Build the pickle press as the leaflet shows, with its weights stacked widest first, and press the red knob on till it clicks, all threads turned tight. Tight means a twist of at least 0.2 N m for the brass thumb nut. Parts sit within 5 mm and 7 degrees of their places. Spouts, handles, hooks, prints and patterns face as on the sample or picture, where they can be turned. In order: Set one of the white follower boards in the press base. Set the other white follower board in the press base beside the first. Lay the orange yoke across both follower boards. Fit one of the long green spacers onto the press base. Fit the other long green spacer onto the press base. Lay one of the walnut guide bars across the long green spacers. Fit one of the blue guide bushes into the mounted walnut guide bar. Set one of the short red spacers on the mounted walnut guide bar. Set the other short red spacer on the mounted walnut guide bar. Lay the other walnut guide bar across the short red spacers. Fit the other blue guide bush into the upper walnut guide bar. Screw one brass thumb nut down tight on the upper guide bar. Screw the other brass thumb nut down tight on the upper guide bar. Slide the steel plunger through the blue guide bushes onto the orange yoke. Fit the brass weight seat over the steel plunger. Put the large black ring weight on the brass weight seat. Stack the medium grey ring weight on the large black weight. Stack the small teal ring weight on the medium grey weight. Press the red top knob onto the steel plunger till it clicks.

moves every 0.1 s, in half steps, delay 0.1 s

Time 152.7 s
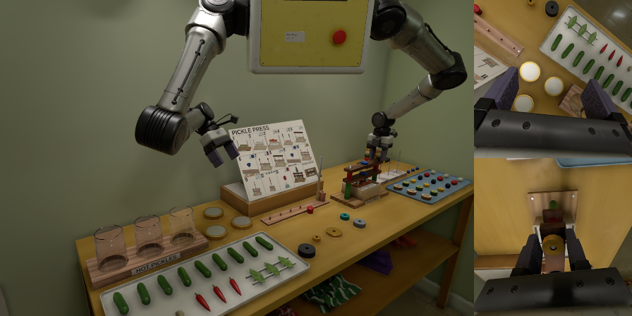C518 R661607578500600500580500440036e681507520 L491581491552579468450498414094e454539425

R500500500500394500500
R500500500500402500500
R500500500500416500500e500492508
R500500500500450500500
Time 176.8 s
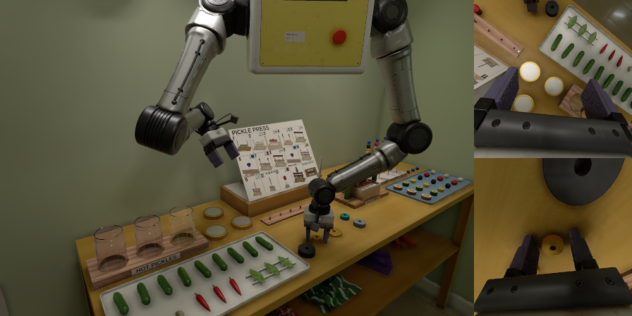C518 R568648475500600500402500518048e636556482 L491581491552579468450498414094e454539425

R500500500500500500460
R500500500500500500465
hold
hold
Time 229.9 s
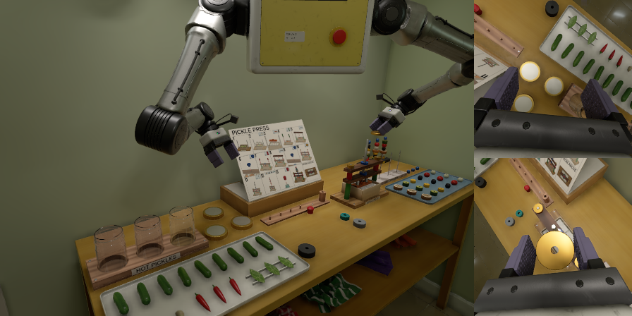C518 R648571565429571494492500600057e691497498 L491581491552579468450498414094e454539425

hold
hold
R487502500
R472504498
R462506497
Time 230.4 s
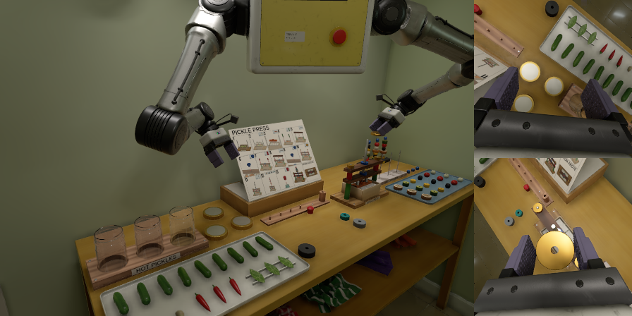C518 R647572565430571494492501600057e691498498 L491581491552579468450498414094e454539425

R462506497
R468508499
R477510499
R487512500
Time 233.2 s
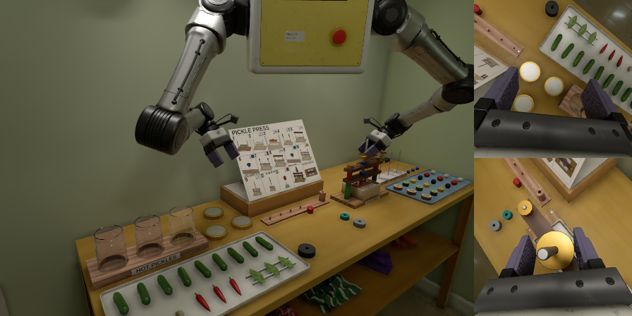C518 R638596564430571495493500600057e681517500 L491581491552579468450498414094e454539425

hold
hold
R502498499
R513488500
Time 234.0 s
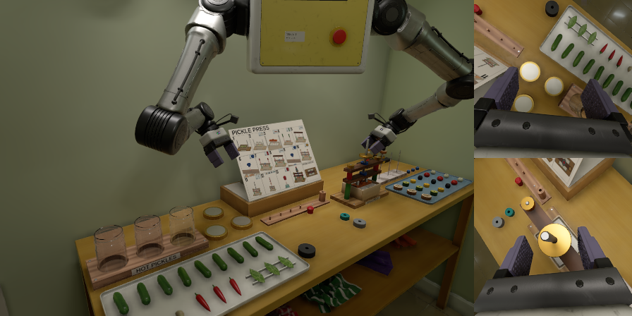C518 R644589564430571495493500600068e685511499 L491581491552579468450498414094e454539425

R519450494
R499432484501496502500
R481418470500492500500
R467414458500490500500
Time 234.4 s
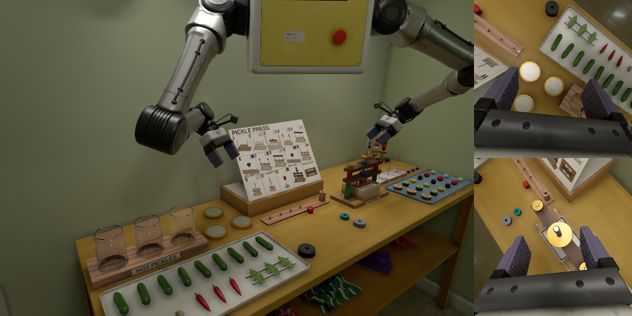C518 R645577562430571493490500600074e689503497 L491581491552579468450498414094e454539425

R457422448501488502500
R445446435499486502500
R436472425498486501500
R435504421500488500500
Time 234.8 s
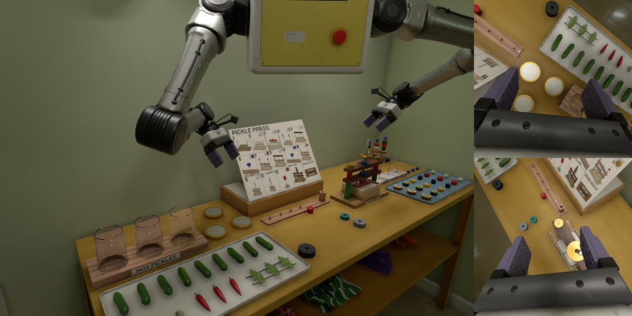C518 R633563547431571486480500598074e695481495 L491581491552579468450498414094e454539425

R437530423500488500500
R439548426499490502500
R440556430501492502500
R442560432500490500500
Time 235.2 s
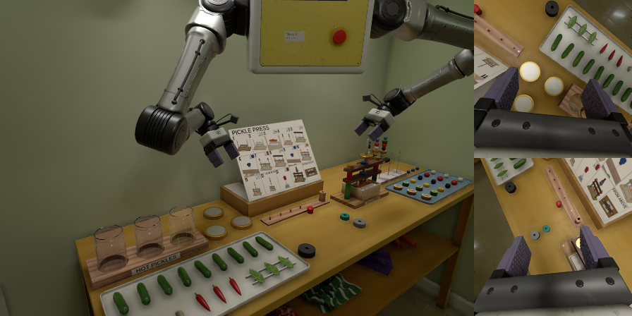C518 R619572531432571481472500596074e694488492 L491581491552579468450498414094e454539425

R445560433500490500500e485564484
R445560433500492500500e481564485
R445560433500492500500
R442562432500492500500
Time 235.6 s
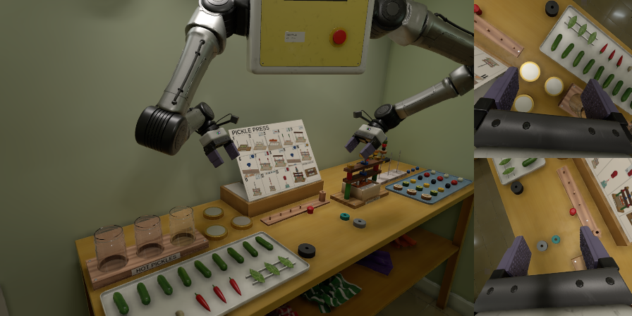C518 R607585516433570476466500594074e690503488 L491581491552579468450498414094e454539425

R445562433500492500500
R445560433500490500500
R445560433499490498500
R444560431499492498500
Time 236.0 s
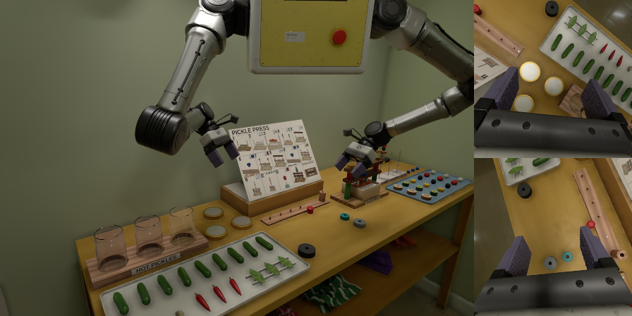C518 R594599501435571471459500591074e682518482 L491581491552579468450498414094e454539425

R444560431500492500500
R445560433500492500500
R445560435500492500500
R445560433500492500500
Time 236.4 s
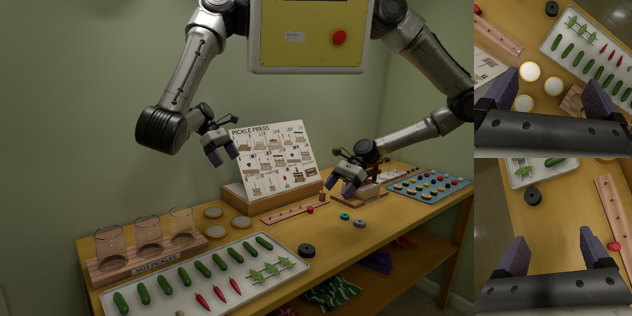C518 R582612486437570467454500589074e672531475 L491581491552579468450498414094e454539425

R444560431500492500500
R443562434500494500500
R445560435499494498500
R448558436499492498500
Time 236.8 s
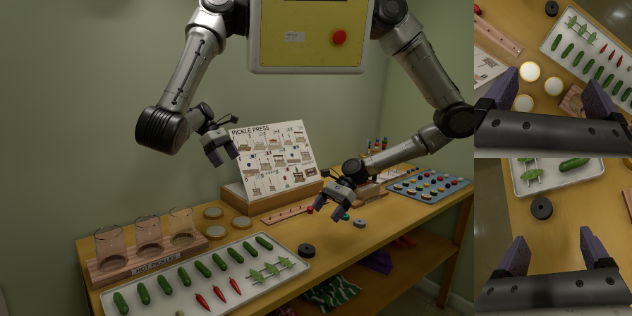C518 R569626471439570464449500586074e658542468 L491581491552579468450498414094e454539425

R451554440500492500500
R462540455502492499500
R475526472502494499500
R490514488500496500500
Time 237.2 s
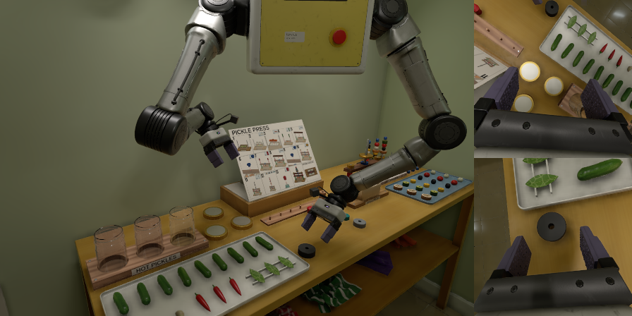C518 R560635461441571461444500583074e647548464 L491581491552579468450498414094e454539425

hold
hold
hold
R491512492
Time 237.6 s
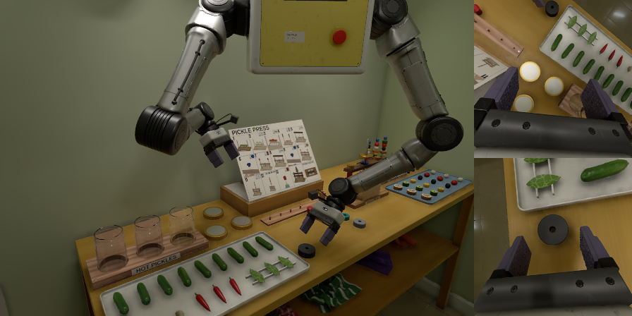C518 R560636460441571460443500583074e647549465 L491581491552579468450498414094e454539425

R481524485
R473530481
R473530481
R479526485
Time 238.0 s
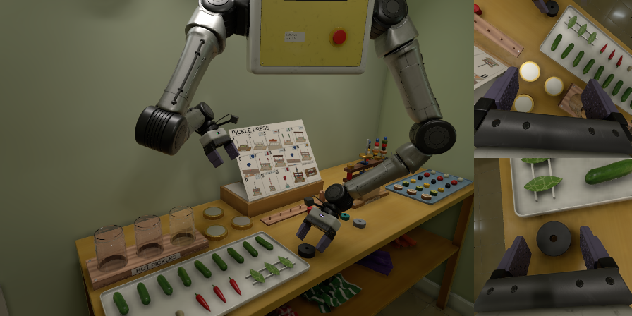C518 R555642456441570460444500583074e640552463 L491581491552579468450498414094e454539425

R485518490
R493510496
hold
hold
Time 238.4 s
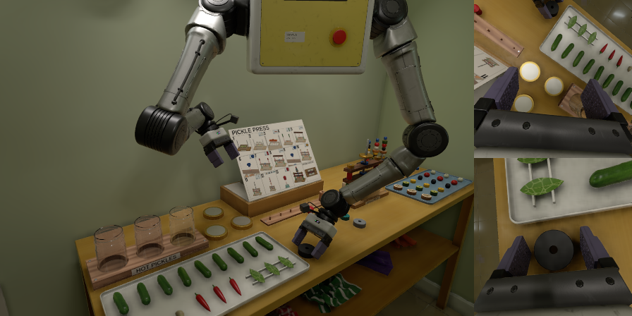C518 R553644455441571460444500583074e637553463 L491581491552579468450498414094e454539425

R500500500499500498460
R500500500499500498460
R499498498500500500460
hold
R502500499
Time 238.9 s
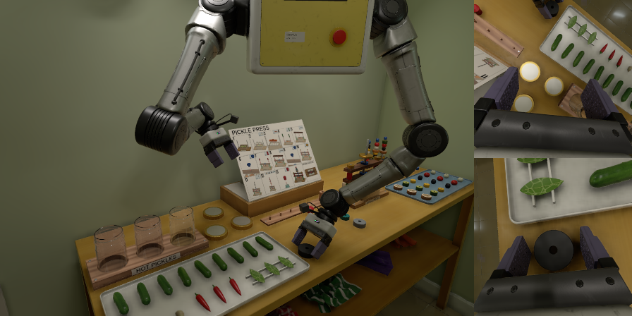C518 R553644455442571460444500583070e637553463 L491581491552579468450498414094e454539425

R500500500500500500460
R500500500500500500460
R500500500500500500490
R500498500500500500490
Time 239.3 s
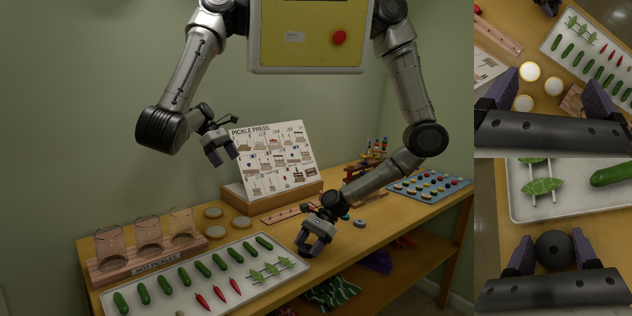C518 R553644455442571460444500583054e637553463 L491581491552579468450498414094e454539425

R503484503500500500490
R507464508e528488502
R519446523500502500500
R535434542500504500500
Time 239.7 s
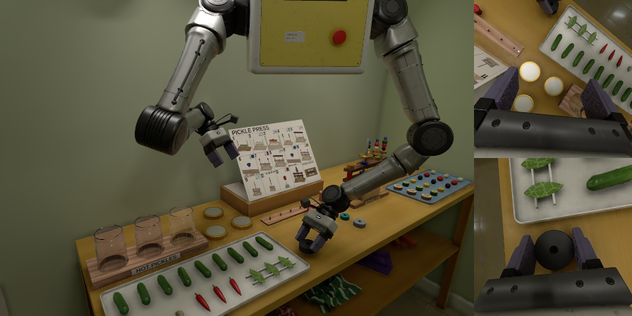C518 R555637457442571460444500583054e643551463 L491581491552579468450498414094e454539425

R547428553500506500500
R549426559
R549426560499504502500
R550428562499506502500
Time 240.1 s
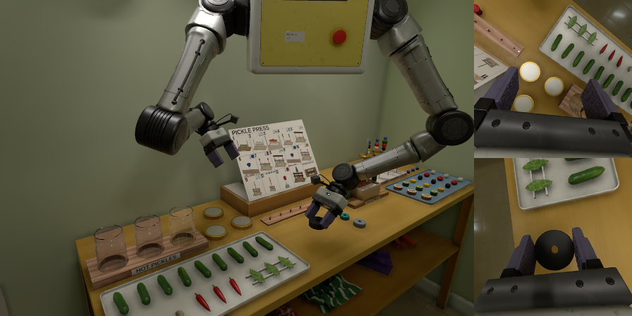C518 R566621470440571462447500585054e658542466 L491581491552579468450498413094e454539425

R554432563500506500500
R555434565500504500500
R556438569501504502500
R559444572501504502500
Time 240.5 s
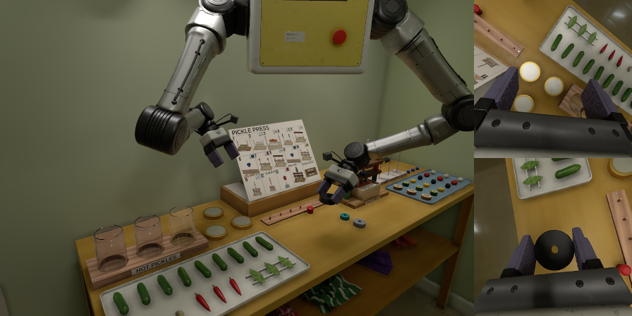C518 R578607484439571465450500587054e671532474 L491581491552579468450498413094e454539425

R561448572500506500500
R561450572500506500500
R563456573500504500500
R565458577500504500500
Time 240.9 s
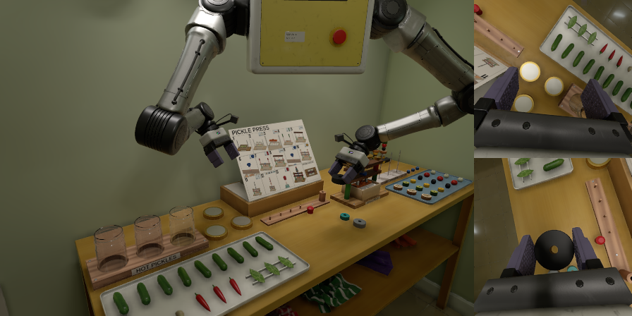C518 R592596500437571467454500589054e681519482 L491581491552579468450498413094e454539425

R565460577500504500500
R565462577500504500500
R565462577500506500500
R565462577500506500500
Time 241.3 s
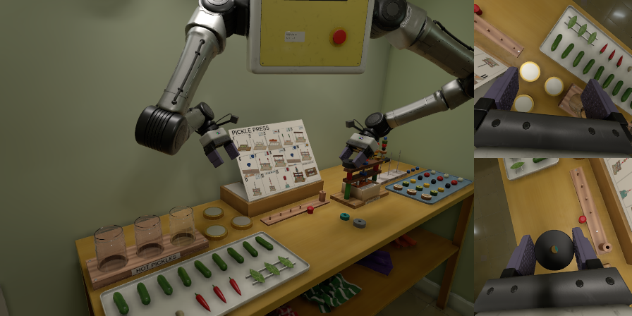C518 R606587517436571469457500590054e688508489 L491581491552579468450498414094e454539425

R565460577500504500500
R565460577500504500500
R565462577500506500500
R566462576
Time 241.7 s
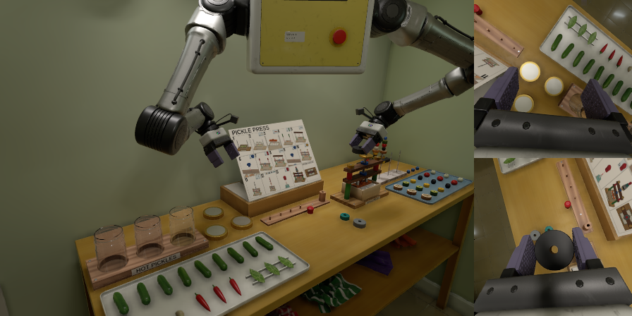C518 R621579534435571472460500592054e691500493 L491581491552579468450498414094e454539425

R566462576500504500500
R565462579
R565464579500504500500
R565470577500504500500
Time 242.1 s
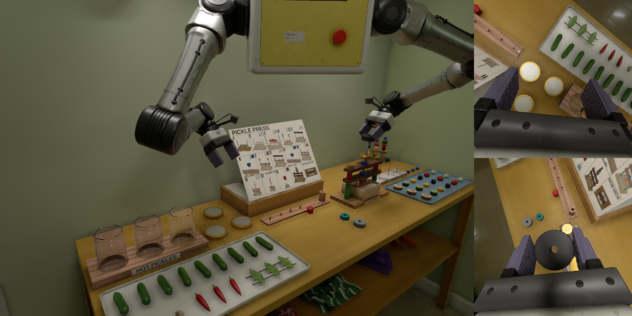C518 R635571551434570474463500593054e691497497 L491581491552579468450498414094e454539425

R561480574500506500500
R555494565500506500500
R539510547
R523520529502502499500
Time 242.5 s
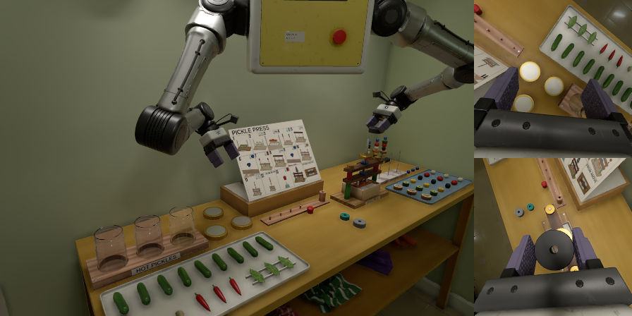C518 R647569565433570476466500594054e688503502 L491581491552579468450498414094e454539425

R510516512
R503506503499502498500
hold
R500500500500500500500
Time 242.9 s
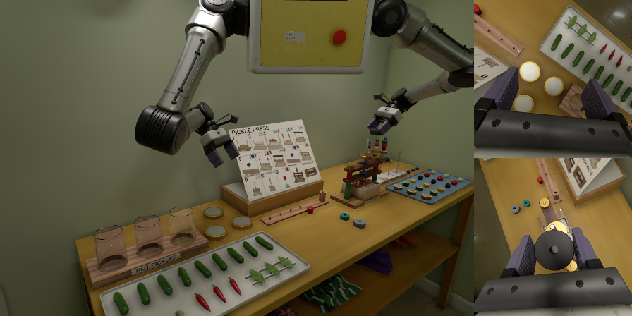C518 R648571567433571477467500595054e687505503 L491581491552579468450498414094e454539425

hold
R498500499
R488502495
R476504490
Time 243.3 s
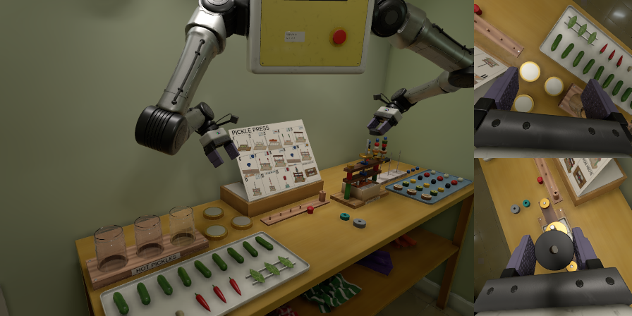C518 R647571566433571477467500594054e687505503 L491581491552579468450498414094e454539425

R466506485
R464506486
R472508490
R481510493
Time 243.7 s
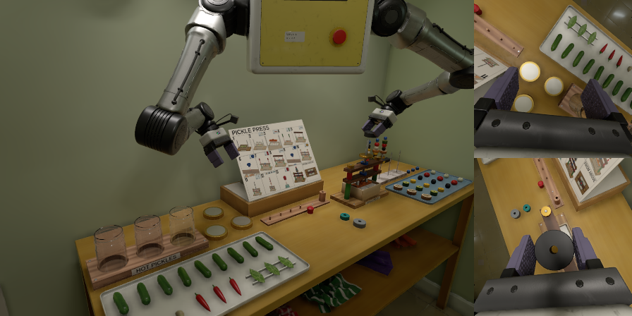C518 R640573564433571477467500594054e687506502 L491581491552579468450498414094e454539425

R491510497
R498512499
R501512502
R501510502
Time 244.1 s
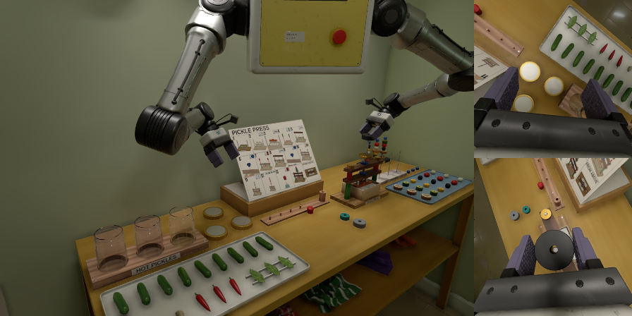C518 R639576563433571477467500594054e686508502 L491581491552579468450498414094e454539425

hold
hold
hold
R500514500
R500532500
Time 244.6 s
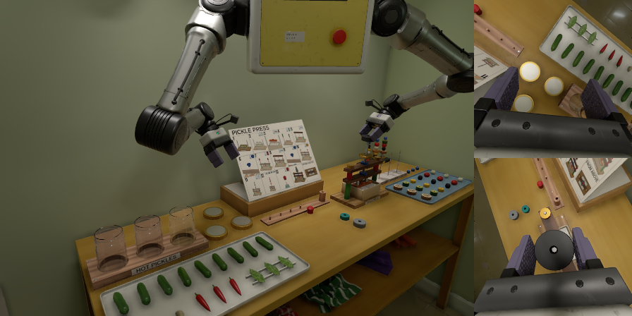C518 R639577563433571477467500594054e685509502 L491581491552579468450498414094e454539425

R498546501
R501550502
R500548500
R500540500
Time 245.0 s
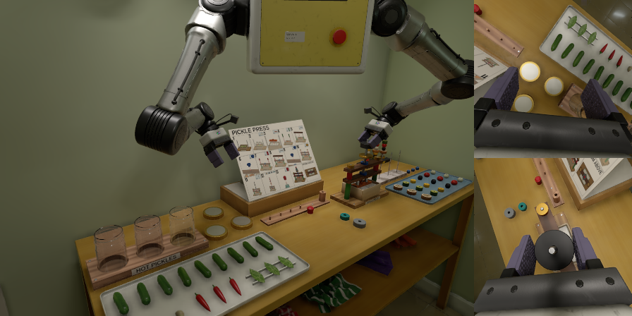C518 R638588563433570477467500594054e681516504 L491581491552579468450498414094e454539425

R501528502
R501516502
R500506500
hold
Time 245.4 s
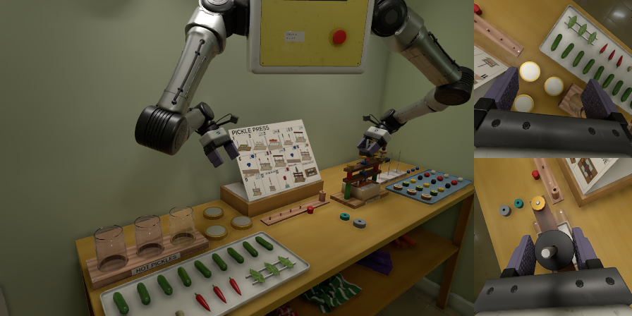C518 R638593563433571477467500594054e679519504 L491581491552579468450498414094e454539425

hold
hold
R500500500500500500512
hold
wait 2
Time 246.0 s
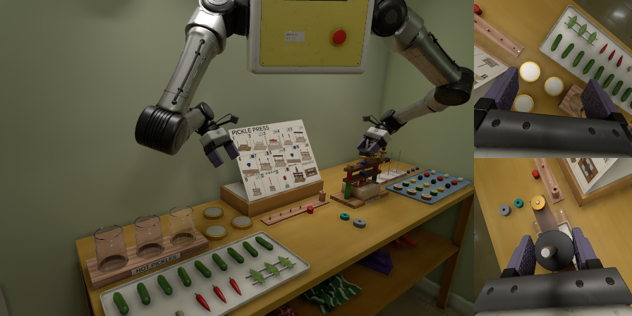C518 R638594563433571477467500594054e679519504 L491581491552579468450498414094e454539425

hold
hold
R502498501
R512488505
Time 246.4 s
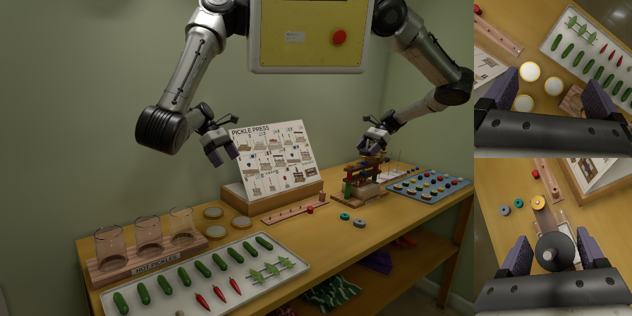C518 R638593563433571477467500594066e679519504 L491581491552579468450498414094e454539425

R523476508
R531468512
R533462511500500500497
R527456507500502500500
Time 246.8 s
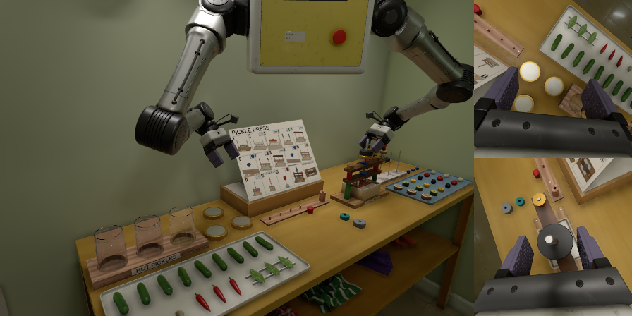C518 R642589565433571477467500594066e681516505 L491581491552579468450498414094e454539425

R517448495500504500500e528454490
R500436473500510500500
R486430452500514500500
R473452431498518501500
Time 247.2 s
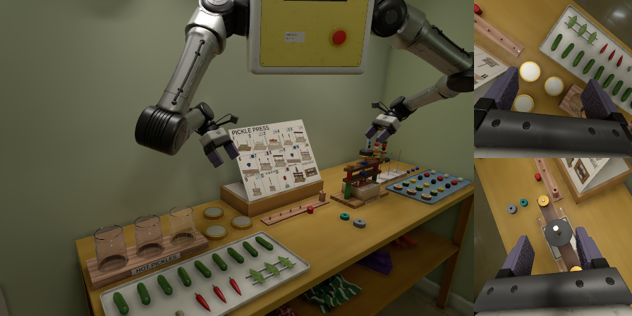C518 R646575562432571481472500596063e690500499 L491581491552579468450498414094e454539425

R465482417499520502500
R465518410501518502500
R468544414501516502500
R468562420500514500500
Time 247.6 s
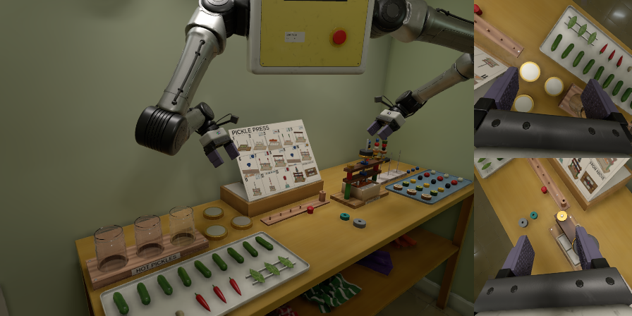C518 R640573546430571489484500599063e694487494 L492581491552579468450498414094e454539425

R470570426500512500500
R472576427500512500500
R475576428500512500500
R474578433500512500500
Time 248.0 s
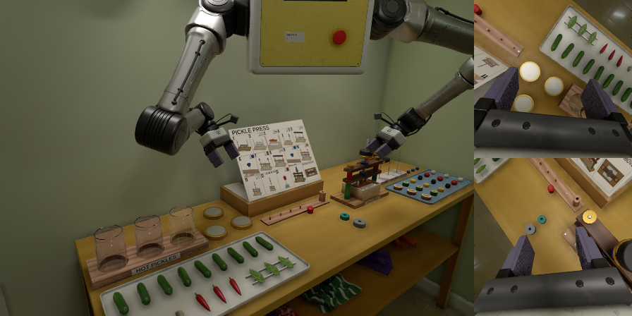C518 R632590527429571497496500600063e693494487 L491581491552579468450498414094e454539425

R474582435500512500500
R475584438500512500500
R479586442500514500500
R480590446500514500500
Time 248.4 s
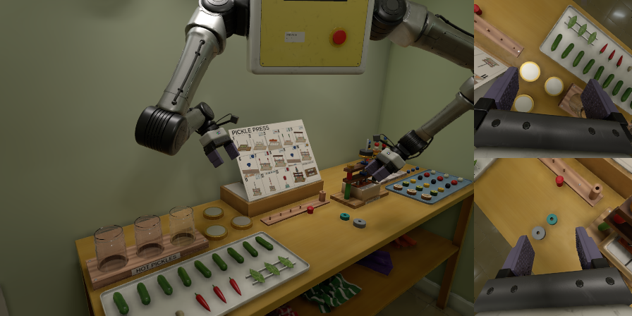C518 R627608513429570504505500600063e687509476 L491581491552579468450498414094e454539425

R481592449499512498500
R483590457499512498500
R485586463500512500500
R488566472500508500500e453552476
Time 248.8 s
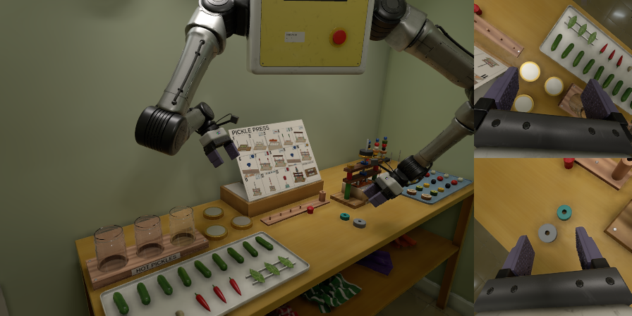C518 R622628503430570511515500599063e675525465 L491581491552579468450498414094e454539425

R489544484499506498500
R498520499
R499506498
hold
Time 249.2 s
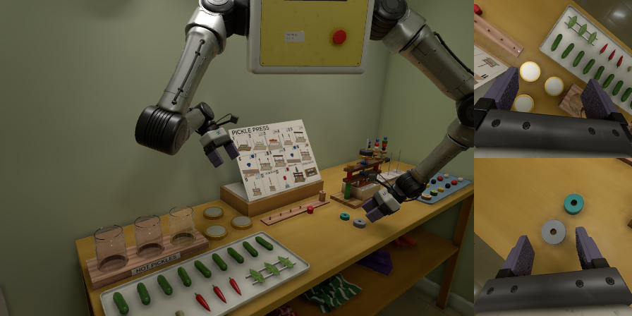C518 R621636500430571513519500598063e671530464 L491581491552579468450498414094e454539425

hold
R490512503
R478524504
R470530505
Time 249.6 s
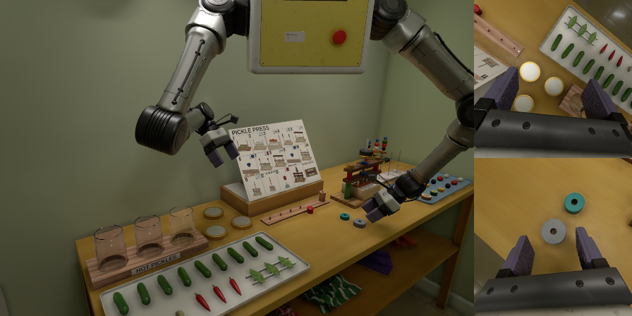C518 R619638500431571513519500598063e668532464 L492581491552579468450498414094e454539425

R472530504
R476524505
R482516503
R492508502
